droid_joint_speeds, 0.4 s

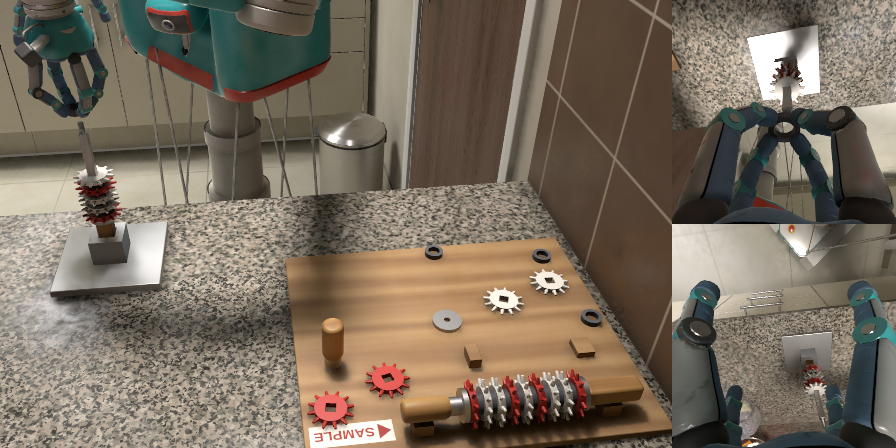R joints 100 13 -52 86 97 -110 5, 350 60 1178, 0 0 -100, 0 100 0, 126, tips 0 -73 123, 72 0 123, 0 72 123, -72 0 123. L joints 90 68 -65 100 -75 101 51, 451 279 1155, -1 1 -100, 100 -4 -1, 21, tips 0 17 122, 17 0 122, 0 -17 122, -17 0 122. Torso joints 499. Base. Camera 800 1115 1568, -57 -57 -59, -70 71 0

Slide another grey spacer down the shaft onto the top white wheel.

[0.00, 0.00, 0.00, 0.00, 0.00, 0.00, 0.00, 0.00, 0.000, 0.000, 0.000, 0.000, 0.000, 0.000, 0.000, 0.000, 0.000, 0.000, 0.000, 0.000, -0.04, -0.03, -0.02, 0.03, -0.04, -0.06, 0.04, 0.96, 0.000, 0.000, 0.000, 0.000, 0.002, 0.000, 0.000, 0.000, 0.000, -0.001, 0.002, 0.002, 0.000, 0.000, 0.000, 0.000]
